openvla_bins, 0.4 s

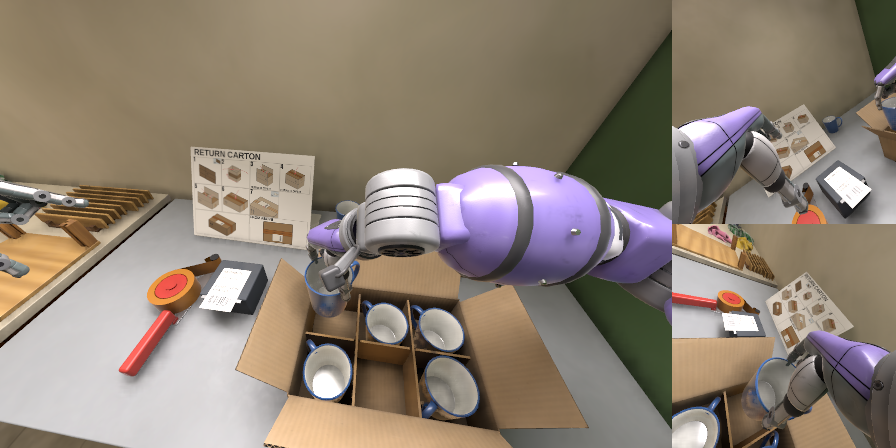R -14 89 401, 0 75 66, -60 -53 60, 56, tips 15 -2 125, 15 91 126, 6 45 63, -10 43 56. L -407 11 317, 32 47 82, -35 87 -35, 66, tips 15 9 124, 15 -100 126, 6 -43 74, -10 -40 66. Base. Head 7 41. Camera 1339, 0 -75 -66

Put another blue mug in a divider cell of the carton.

129 153 147 128 129 127 107 128 128 128 128 128 128 128 128 128 128 128 128 128 128 128 128 128 128 175 128 128 128 128 128 128 128 128 128 128 128 128 128 128 128 128 128
